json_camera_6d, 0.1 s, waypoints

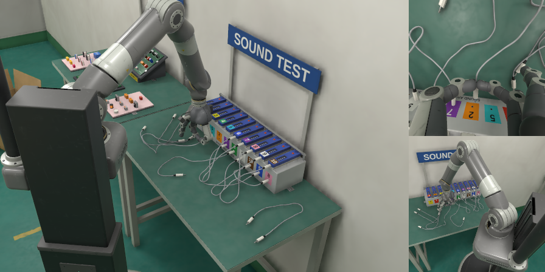R -17 21 1825, 3 85 52, -59 -41 70, 0, tips 0 -13 158, 30 100 173, 0 9 160, -30 100 174. Base. Camera 1912, 1 -82 -57
{"arm": {"position": [-0.017, 0.021, 1.825], "rotation": [-0.809, 0.324, -0.491, -0.588, -0.408, 0.699], "gripper": 0.000, "thumb": [0.000, -0.013, 0.158], "index": [0.030, 0.100, 0.173], "middle": [0.000, 0.009, 0.160], "ring": [-0.030, 0.100, 0.174]}, "base": [0.000, 0.000, 0.000]}

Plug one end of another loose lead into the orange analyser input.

{"arm": {"position": [0.013, 0.034, 1.851], "rotation": [-0.828, 0.316, -0.463, -0.559, -0.401, 0.726], "gripper": 0.000, "thumb": [0.000, -0.010, 0.157], "index": [0.030, 0.101, 0.173], "middle": [0.000, 0.005, 0.158], "ring": [-0.030, 0.100, 0.174]}, "base": [0.000, 0.000, 0.000]}
